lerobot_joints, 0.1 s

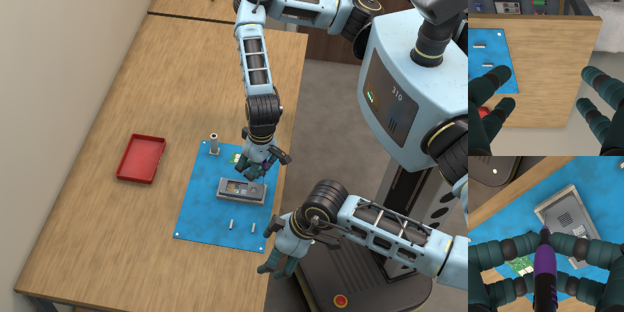R joints 106 25 -111 109 -81 72 -129, 404 -45 76, 1 0 -100, 88 48 1, 3, tips 19 -10 108, 19 9 108, -19 5 106, -19 -5 106. L joints 125 67 -118 120 96 -68 -68, 474 231 174, 31 -17 -94, 48 88 0, 65, tips 19 41 131, 19 -41 131, -19 -41 131, -19 41 131. Torso joints 657. Base. Camera 707 680 1135, -19 -59 -79, -95 31 0
{"right_j1.pos": 105.9, "right_j2.pos": 25.2, "right_j3.pos": -110.6, "right_j4.pos": 109.2, "right_j5.pos": -81.0, "right_j6.pos": 72.4, "right_j7.pos": -128.7, "right_grip.pos": 2, "right_thumb_x.pos": 18.6, "right_thumb_y.pos": -10.0, "right_thumb_z.pos": 108.2, "right_index_x.pos": 18.6, "right_index_y.pos": 8.9, "right_index_z.pos": 108.1, "right_middle_x.pos": -18.6, "right_middle_y.pos": 4.9, "right_middle_z.pos": 106.3, "right_ring_x.pos": -18.6, "right_ring_y.pos": -4.8, "right_ring_z.pos": 106.0, "left_j1.pos": 125.0, "left_j2.pos": 67.2, "left_j3.pos": -117.9, "left_j4.pos": 119.8, "left_j5.pos": 95.9, "left_j6.pos": -68.5, "left_j7.pos": -67.9, "left_grip.pos": 59, "left_thumb_x.pos": 18.6, "left_thumb_y.pos": 41.0, "left_thumb_z.pos": 131.0, "left_index_x.pos": 18.6, "left_index_y.pos": -40.6, "left_index_z.pos": 131.2, "left_middle_x.pos": -18.6, "left_middle_y.pos": -40.7, "left_middle_z.pos": 131.2, "left_ring_x.pos": -18.6, "left_ring_y.pos": 40.8, "left_ring_z.pos": 131.2, "t1.pos": 657.1, "forward.pos": 0.0, "left.pos": 0.0, "turn_left.pos": 0.0}

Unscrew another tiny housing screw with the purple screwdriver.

{"right_j1.pos": 104.0, "right_j2.pos": 24.6, "right_j3.pos": -109.3, "right_j4.pos": 107.3, "right_j5.pos": -81.9, "right_j6.pos": 73.4, "right_j7.pos": -151.7, "right_grip.pos": 0, "right_thumb_x.pos": 18.6, "right_thumb_y.pos": 0.9, "right_thumb_z.pos": 99.3, "right_index_x.pos": 21.6, "right_index_y.pos": -8.1, "right_index_z.pos": 93.1, "right_middle_x.pos": -18.6, "right_middle_y.pos": -8.1, "right_middle_z.pos": 94.3, "right_ring_x.pos": -18.6, "right_ring_y.pos": 8.8, "right_ring_z.pos": 94.0, "left_j1.pos": 125.0, "left_j2.pos": 67.1, "left_j3.pos": -117.9, "left_j4.pos": 119.7, "left_j5.pos": 95.9, "left_j6.pos": -68.5, "left_j7.pos": -68.0, "left_grip.pos": 59, "left_thumb_x.pos": 18.6, "left_thumb_y.pos": 41.5, "left_thumb_z.pos": 131.1, "left_index_x.pos": 18.6, "left_index_y.pos": -40.6, "left_index_z.pos": 131.4, "left_middle_x.pos": -18.6, "left_middle_y.pos": -40.6, "left_middle_z.pos": 131.4, "left_ring_x.pos": -18.6, "left_ring_y.pos": 40.6, "left_ring_z.pos": 131.4, "t1.pos": 657.0, "forward.pos": 0.0, "left.pos": 0.0, "turn_left.pos": 0.0}
